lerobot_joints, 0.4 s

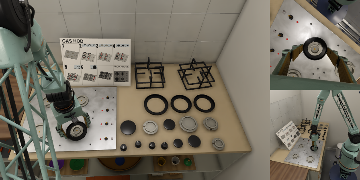R joints -8 29 138 0 13 -21, 526 72 23, 0 0 -100, -50 87 0, 113. Torso joints 101. Camera 30 -201 1005, 61 -4 -79, -3 -100 3
{"j1.pos": -8.3, "j2.pos": 28.7, "j3.pos": 138.4, "j4.pos": -0.3, "j5.pos": 12.8, "j6.pos": -21.4, "grip.pos": 64, "t1.pos": 101.1}

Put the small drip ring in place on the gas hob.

{"j1.pos": -8.3, "j2.pos": 28.7, "j3.pos": 138.4, "j4.pos": -0.3, "j5.pos": 12.8, "j6.pos": -21.4, "grip.pos": 71, "t1.pos": 101.0}
